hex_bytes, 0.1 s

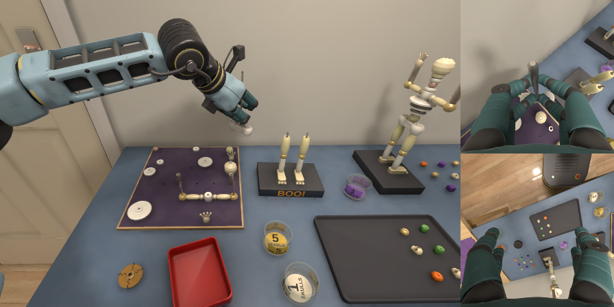R 375 104 127, 0 100 0, -94 0 34, 112, tips 19 -66 131, 19 66 131, -19 66 131, -19 -66 131. L 31 242 478, 47 73 50, 72 0 -69, 0, tips 19 7 130, 19 -6 130, -19 -8 131, -19 8 131. Base. Head 20 37. Camera 402, 0 61 79, 100 0 0

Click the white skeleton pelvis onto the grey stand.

8008008008008008000008008008008008008008008008008008008008608DF7C88EF80170DFFF800800800800800800800800800800800800800800800800800
